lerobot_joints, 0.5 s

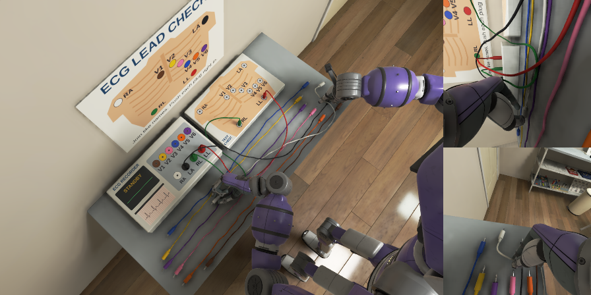R joints 60 65 -51 108 51 -93 153, 451 -362 37, 32 27 -91, -32 -87 -37, 0, tips 12 40 126, 17 51 125, 6 44 67, -10 42 59. L joints 56 18 -65 95 -30 -104 29, 507 155 24, 11 81 -57, -99 8 -8, 6, tips 15 -32 124, 16 -62 126, 6 -44 74, -10 -41 66. Torso joints 452. Base. Camera 401 243 1054, 20 -21 -96, -75 -66 -1
{"right_j1.pos": 59.9, "right_j2.pos": 65.2, "right_j3.pos": -51.4, "right_j4.pos": 108.2, "right_j5.pos": 50.6, "right_j6.pos": -92.8, "right_j7.pos": 153.0, "right_grip.pos": 0, "right_thumb_x.pos": 11.8, "right_thumb_y.pos": 40.2, "right_thumb_z.pos": 125.9, "right_index_x.pos": 16.7, "right_index_y.pos": 50.8, "right_index_z.pos": 125.4, "right_middle_x.pos": 6.3, "right_middle_y.pos": 44.1, "right_middle_z.pos": 66.7, "right_ring_x.pos": -10.2, "right_ring_y.pos": 42.1, "right_ring_z.pos": 59.3, "left_j1.pos": 55.9, "left_j2.pos": 17.8, "left_j3.pos": -65.1, "left_j4.pos": 94.7, "left_j5.pos": -29.6, "left_j6.pos": -103.8, "left_j7.pos": 29.2, "left_grip.pos": 6, "left_thumb_x.pos": 15.5, "left_thumb_y.pos": -31.6, "left_thumb_z.pos": 124.1, "left_index_x.pos": 15.5, "left_index_y.pos": -61.6, "left_index_z.pos": 125.5, "left_middle_x.pos": 6.5, "left_middle_y.pos": -43.9, "left_middle_z.pos": 74.5, "left_ring_x.pos": -9.9, "left_ring_y.pos": -40.6, "left_ring_z.pos": 65.8, "t1.pos": 451.9, "forward.pos": 0.0, "left.pos": 0.0, "turn_left.pos": 0.0}

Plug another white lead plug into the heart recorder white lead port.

{"right_j1.pos": 59.9, "right_j2.pos": 65.1, "right_j3.pos": -51.4, "right_j4.pos": 108.1, "right_j5.pos": 50.6, "right_j6.pos": -92.9, "right_j7.pos": 153.0, "right_grip.pos": 1, "right_thumb_x.pos": 15.2, "right_thumb_y.pos": 51.7, "right_thumb_z.pos": 122.9, "right_index_x.pos": 17.7, "right_index_y.pos": 42.6, "right_index_z.pos": 122.5, "right_middle_x.pos": 6.3, "right_middle_y.pos": 44.1, "right_middle_z.pos": 66.2, "right_ring_x.pos": -10.2, "right_ring_y.pos": 42.1, "right_ring_z.pos": 59.4, "left_j1.pos": 55.0, "left_j2.pos": 17.4, "left_j3.pos": -65.4, "left_j4.pos": 92.5, "left_j5.pos": -30.1, "left_j6.pos": -101.9, "left_j7.pos": 30.8, "left_grip.pos": 7, "left_thumb_x.pos": 15.4, "left_thumb_y.pos": -31.6, "left_thumb_z.pos": 124.1, "left_index_x.pos": 15.2, "left_index_y.pos": -62.6, "left_index_z.pos": 126.1, "left_middle_x.pos": 6.5, "left_middle_y.pos": -43.8, "left_middle_z.pos": 74.5, "left_ring_x.pos": -9.9, "left_ring_y.pos": -40.6, "left_ring_z.pos": 65.9, "t1.pos": 451.8, "forward.pos": 0.1, "left.pos": 0.1, "turn_left.pos": 0.0}
